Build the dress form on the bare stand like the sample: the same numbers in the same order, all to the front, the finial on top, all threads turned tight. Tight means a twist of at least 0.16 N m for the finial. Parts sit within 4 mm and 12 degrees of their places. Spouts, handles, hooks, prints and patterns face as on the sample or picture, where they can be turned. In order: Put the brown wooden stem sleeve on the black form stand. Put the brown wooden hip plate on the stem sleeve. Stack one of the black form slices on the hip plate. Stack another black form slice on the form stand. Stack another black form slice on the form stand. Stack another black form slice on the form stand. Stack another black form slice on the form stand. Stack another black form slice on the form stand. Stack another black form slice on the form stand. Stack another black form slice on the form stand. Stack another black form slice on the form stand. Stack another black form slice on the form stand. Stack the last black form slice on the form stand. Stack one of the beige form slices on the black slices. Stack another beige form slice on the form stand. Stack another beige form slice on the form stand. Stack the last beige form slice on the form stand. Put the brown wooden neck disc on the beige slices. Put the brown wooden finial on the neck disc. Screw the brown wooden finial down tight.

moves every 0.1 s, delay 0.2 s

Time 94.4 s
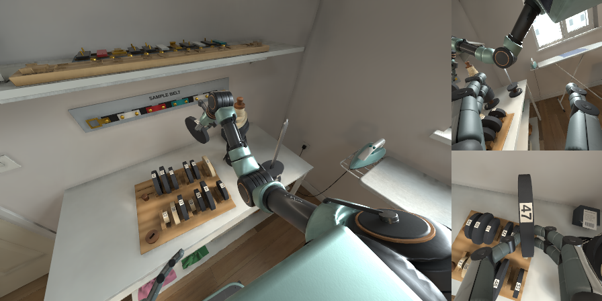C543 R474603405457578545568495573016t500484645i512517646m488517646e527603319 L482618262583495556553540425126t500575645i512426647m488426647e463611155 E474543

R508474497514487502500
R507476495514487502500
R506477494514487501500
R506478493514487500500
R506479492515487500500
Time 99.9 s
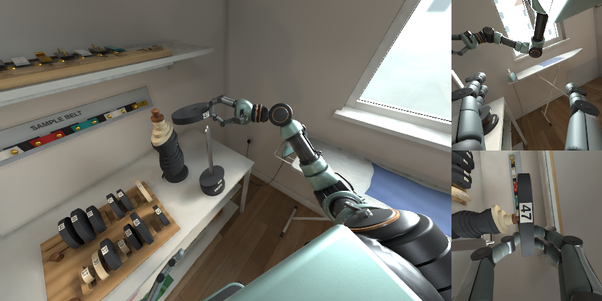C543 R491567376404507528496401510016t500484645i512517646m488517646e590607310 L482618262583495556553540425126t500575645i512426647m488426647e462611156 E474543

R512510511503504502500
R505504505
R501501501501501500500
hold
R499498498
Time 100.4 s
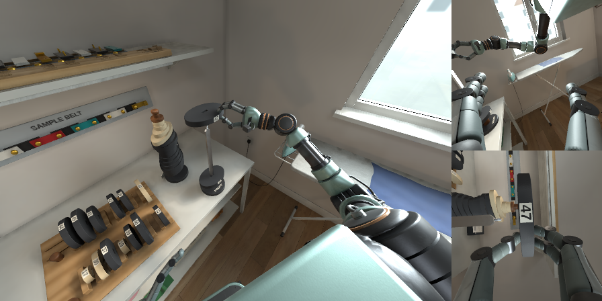C543 R498573383406500534500400501016t500484645i512517646m488517646e598604305 L482618262583495556553540425126t500575645i512426647m488426647e462611156 E474543

hold
R500500498
R500509499501501501500
R500518499501501502500
R500522498501501503500
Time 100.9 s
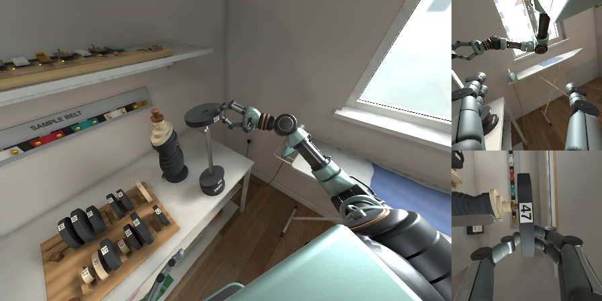C543 R498574383406500534500400500016t500484645i512517646m488517646e598604305 L482618262583495556553540425126t500575645i512426647m488426647e462611156 E474543

R501519498
R501512499501500501500
hold
hold
hold
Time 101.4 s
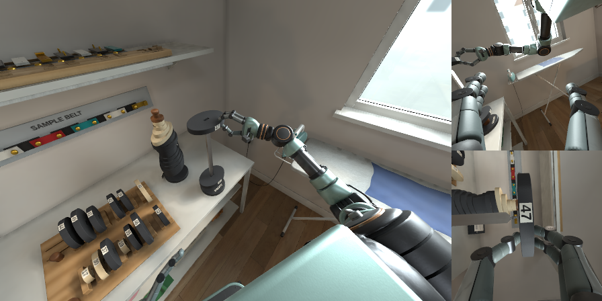C543 R499583383407496535503400498016t500484645i512517646m488517646e597609300 L482618262583495556553540425126t500575645i512426647m488426647e462611156 E474543

hold
R499500498
R499502498
R499506499
R500509499
R500510499
R500509498
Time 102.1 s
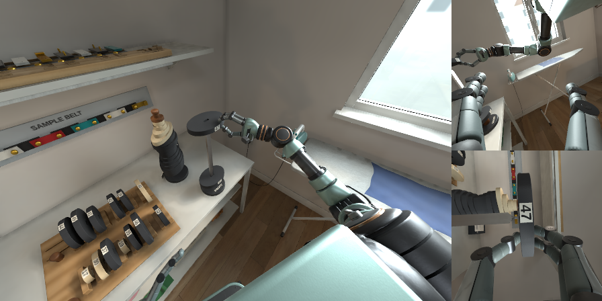C543 R499584383407496535503400498016t500484645i512517646m488517646e596610300 L482618262583495556553540425126t500575645i512426647m488426647e462611156 E474543

R499508498500500501500
R499507499
R500507499
R500506499
R500503498
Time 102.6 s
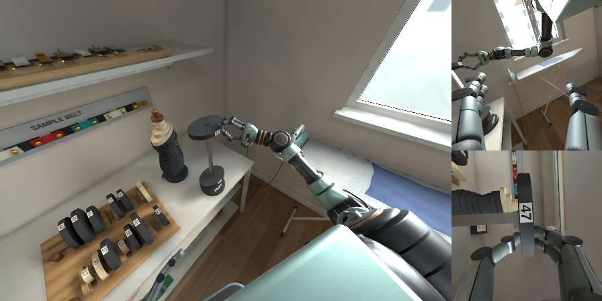C543 R499589383407495535504400498016t500484645i512517646m488517646e595612297 L482618262583495556553540425126t500575645i512426647m488426647e462611156 E474543

hold
hold
hold
R499510499
R499523499
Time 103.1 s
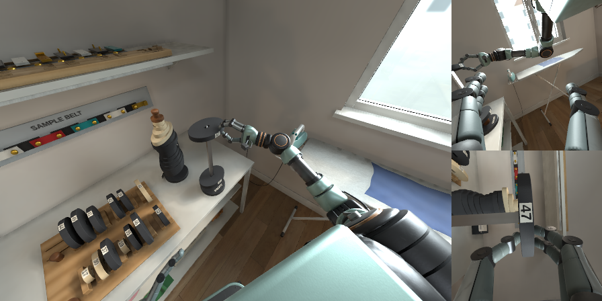C543 R499591383407496535504400498016t500484645i512517646m488517646e595613297 L482618262583495556553540425126t500575645i512426647m488426647e462611156 E474543

R500536499
R500544499
R499550499
R499549498t500525488i500477489
R500549498
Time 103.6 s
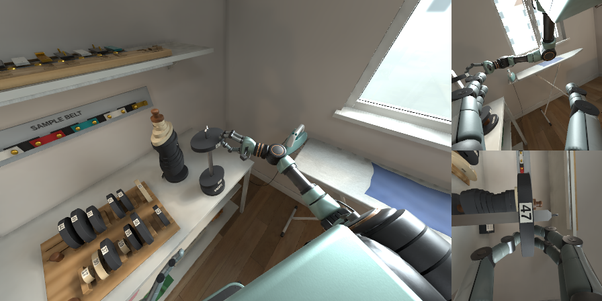C543 R499608383407495535504400498016t500484645i512517646m488517646e590618292 L482618262583495556553540425126t500575645i512426647m488426647e462611156 E474543

R499550499
R499549499
R499549499
R499551499
R499548500
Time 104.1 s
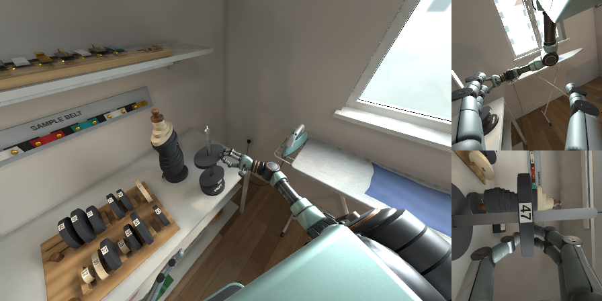C543 R499635383407495535505400498016t500484645i512517646m488516646e580625288 L482618262583495556553540425126t500575645i512426647m488426647e462611156 E474543

R499541499
R499533499
R499523499
R499514499
R499506499
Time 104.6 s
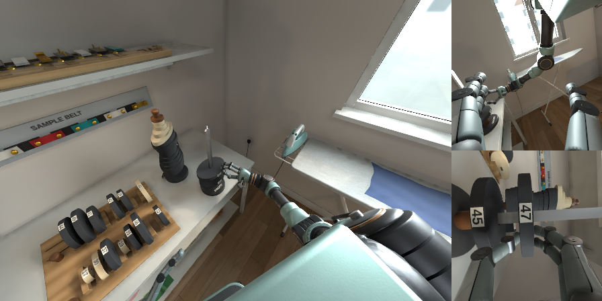C543 R499658383407495535505400498016t500484645i512517646m488516646e569626291 L482618262583495556553540425126t500575645i512426647m488426647e462611156 E474543

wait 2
Rt500520491i500482492m500482492
R500498499t500507498i500494498m500493498
R502501498t500499500i500501500m500501500
R505505497t500498500i500502500m500502500
R508506497t500497500i500503500m500503500
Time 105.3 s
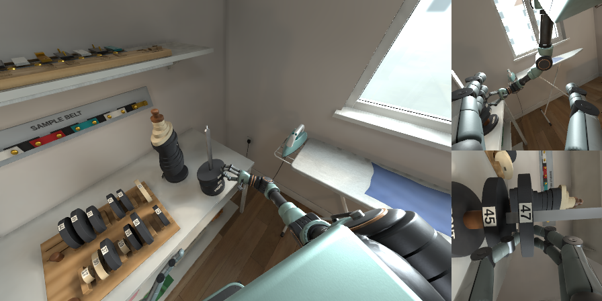C543 R499660383407495535504400498016t500483645i512517646m488516646e567626293 L482618262583495556553540425126t500575645i512426647m488426647e462611156 E474543

R509506497t500497500i500504500m500504500
R507507497t500498499i500503500
R506507497i500501500m500502500
R509504495
R515501493t500499500
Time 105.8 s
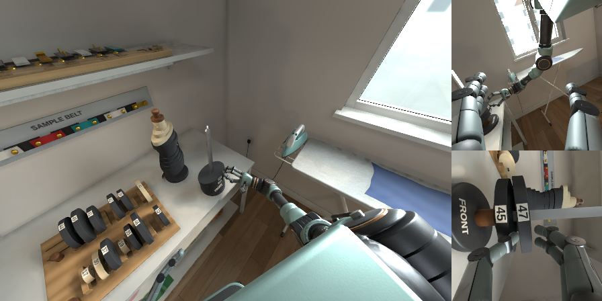C543 R502664382407495535504400498025t500479646i512521646m488521647e568626294 L482618262583495556553540425126t500575645i512426647m488426647e462611156 E474543

R524496490t500498500i500501500
R528490488499499500500m500501500
R520481486495497501500
R507474486491494502500t500499501
R494472487487491502500
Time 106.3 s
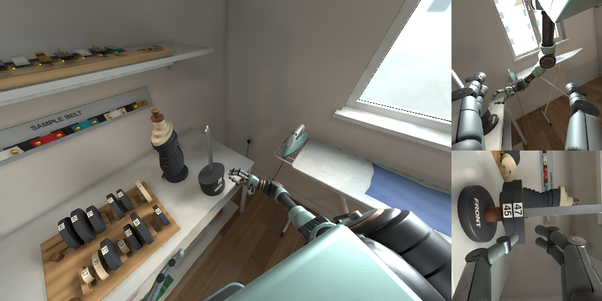C543 R512664378406496535504400499027t500477645i512521646m488522647e576626289 L482618262583495556553540425126t500575645i512426647m488426647e462611156 E474543

R486474488485491502500i500501501
R482478490483492500500
R481481491483493499500
R481484492483494498500
R481487493483496497500
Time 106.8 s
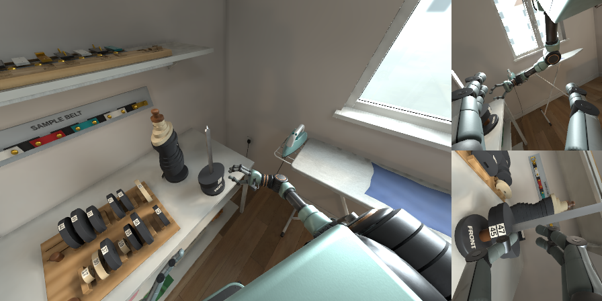C543 R509651371403501523505403523030t500476646i512523647m488523647e584624285 L482618262583495556553540425126t500575645i512426647m488426647e462611156 E474543

R483489495484498496500
R485491497485499496500
R488493499488500496500
R492495500491500497500
R496498499
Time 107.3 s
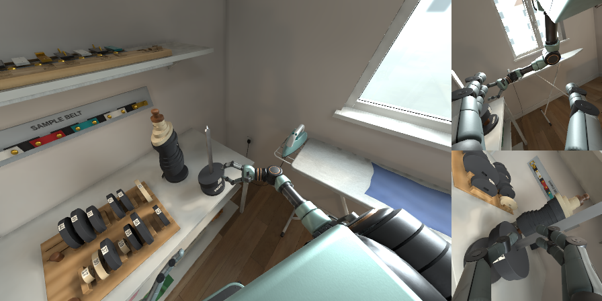C543 R500645368402512515497414551030t500476646i512523647m488523647e583624286 L482618262583495556553540425126t500575645i512426647m488426647e462611156 E474543

R499499499498500500500
hold
hold
hold
B497505507
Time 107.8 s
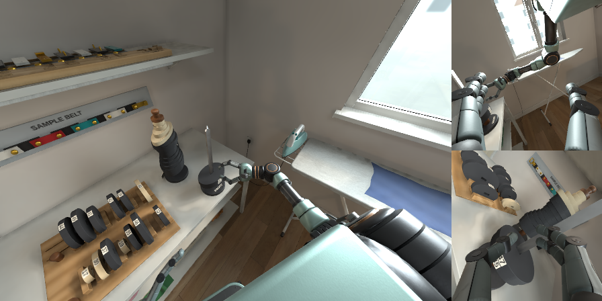C543 R497645369402515514495419558030t500476646i512523647m488523647e582624287 L482618262583495556553540425126t500575645i512426647m488426647e462611156 E474543

B492515519
B485527532
B479537545
R495496494501500499500 B474545555
B470551564
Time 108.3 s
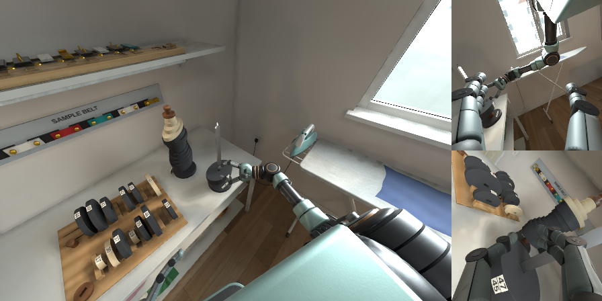C544 R497645367402515514496419558030t500476646i512523647m488523647e583624285 L481618261583495556553540425126t500575645i512426647m488426647e461611156 E474543

B467555569
B465557573
B465557572
B467553568
B469551564
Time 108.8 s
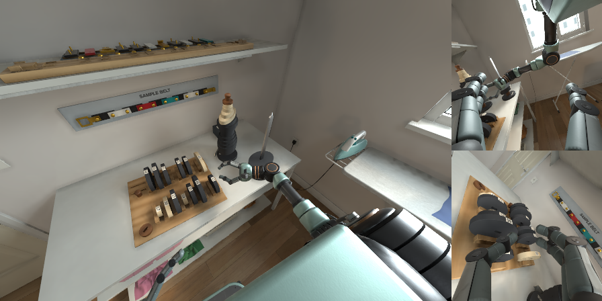C543 R498645368402516514495419558030t500476646i512523647m488523647e586624287 L482618262583495556553540425126t500575645i512426647m488426647e463611159 E474543

B474544556
B479536546
B485526533
B491516520
hold
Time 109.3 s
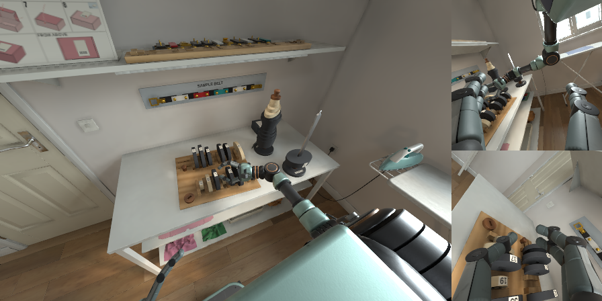C543 R498644369402516514495418557030t500476646i512523647m488523647e585624288 L483618262583494556553540425126t500575645i512426647m488426647e464611159 E474543

hold
hold
hold
hold
R498498497
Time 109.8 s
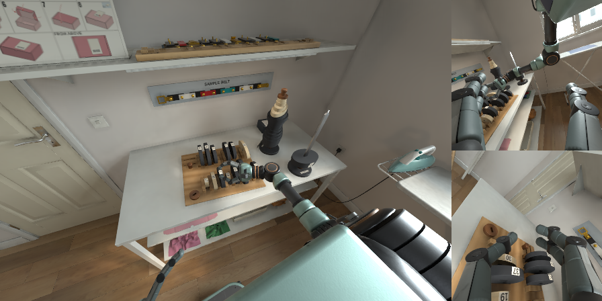C543 R497645368402516514495419558030t500476646i512523647m488523647e581624286 L482618262583495556553540425126t500575645i512426647m488426647e462611155 E474543

hold
hold
hold
R497498500497501499500
R494497501493502497500
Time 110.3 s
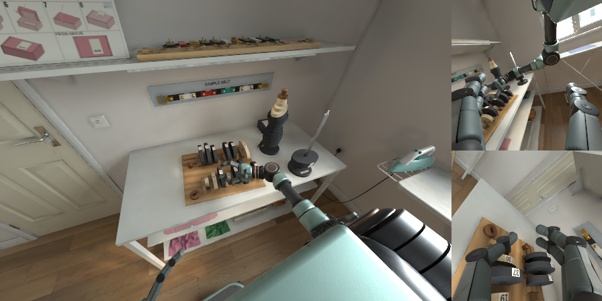C543 R497645369402516514495418558030t500476646i512523647m488523647e582624287 L482618262583495556553540425126t500575645i512426647m488426647e462611156 E474543

R490496502489503496500
R488496504486505495500
R488497507485507495500
R489498509485508494500
R490499511485509495500
